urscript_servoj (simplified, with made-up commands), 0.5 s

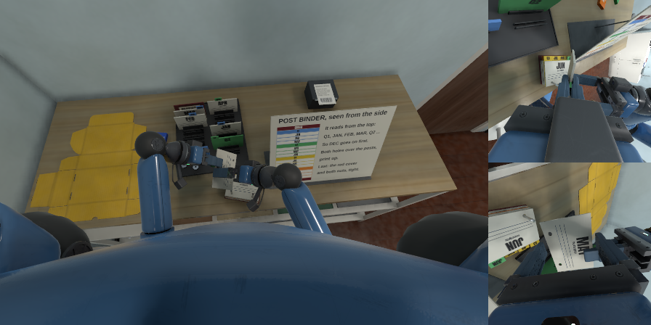R joints -26 -19 125 35 -68 25, 349 51 171, 26 73 -63, -12 67 73, 94. L joints 5 -9 125 45 -105 -1, 385 88 192, 12 -67 -73, -26 -73 63, 7. Torso joints 752. Base. Head 0 66. Camera 90 0 855, 41 0 -91, 0 -100 0
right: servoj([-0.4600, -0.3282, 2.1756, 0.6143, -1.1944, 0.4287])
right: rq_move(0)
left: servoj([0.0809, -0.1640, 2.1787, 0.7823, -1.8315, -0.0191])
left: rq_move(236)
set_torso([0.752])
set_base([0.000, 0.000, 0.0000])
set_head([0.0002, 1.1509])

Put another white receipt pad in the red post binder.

right: servoj([-0.4927, -0.3033, 2.1240, 0.6032, -1.1599, 0.4457])
right: rq_move(109)
left: rq_move(254)
set_base([0.000, 0.000, -0.0002])
